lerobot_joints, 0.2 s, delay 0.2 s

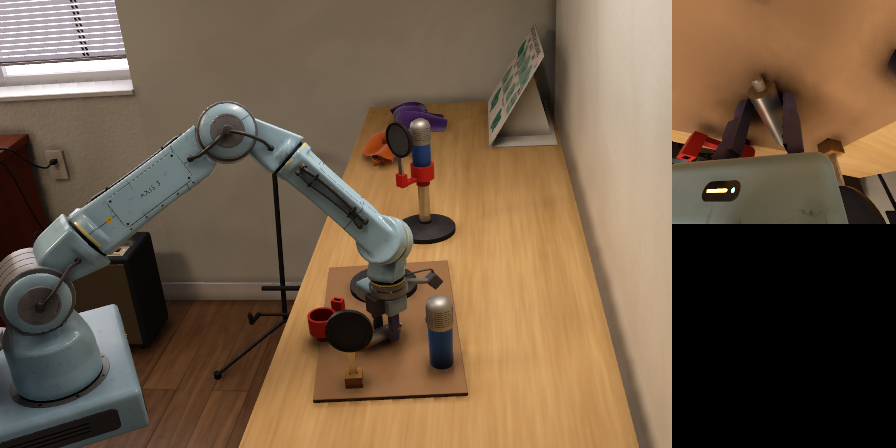R joints -6 58 -28 86 20 52 118, 640 -108 25, 0 0 -100, 23 -97 0, 37. Torso joints 527. Base. Camera 167 -1253 851, 29 85 -43, 93 -36 -10
{"j1.pos": -5.7, "j2.pos": 58.0, "j3.pos": -27.5, "j4.pos": 85.8, "j5.pos": 20.2, "j6.pos": 52.1, "j7.pos": 117.7, "grip.pos": 52, "t1.pos": 527.4, "forward.pos": 0.0, "left.pos": 0.0, "turn_left.pos": 0.0}

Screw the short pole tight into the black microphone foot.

{"j1.pos": -6.0, "j2.pos": 58.2, "j3.pos": -27.4, "j4.pos": 86.1, "j5.pos": 20.7, "j6.pos": 51.5, "j7.pos": 117.9, "grip.pos": 18, "t1.pos": 527.4, "forward.pos": -0.1, "left.pos": 0.0, "turn_left.pos": 0.0}
